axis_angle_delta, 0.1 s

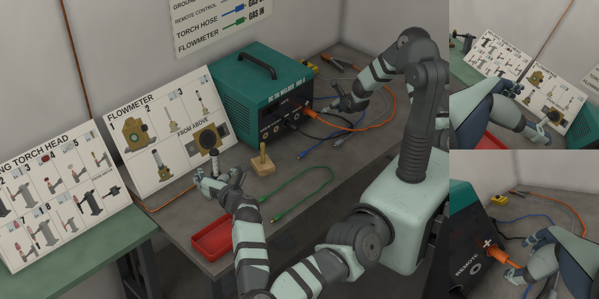R 533 -420 113, 75 20 -64, 4 -97 -25, 34, tips 13 7 105, 13 71 106, 5 37 62, -8 34 55. L 491 202 296, 51 -83 -23, -83 -54 13, 81, tips 13 10 103, 18 -89 104, 3 -89 105, -11 -90 102. Base. Camera -298 1012 1322, 52 -56 -65, -76 -65 -6

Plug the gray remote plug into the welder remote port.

right position: -0.8 -0.4 -0.4; rotation: -0.25 -0.10 0.96 9.3; gripper: 2.0; thumb: 0.0 1.0 0.0; index: 0.0 -1.1 0.0; middle: 0.0 0.0 0.0; ring: 0.0 0.0 0.0
left position: 0.0 0.0 0.0; rotation: 0.92 -0.10 0.37 0.1
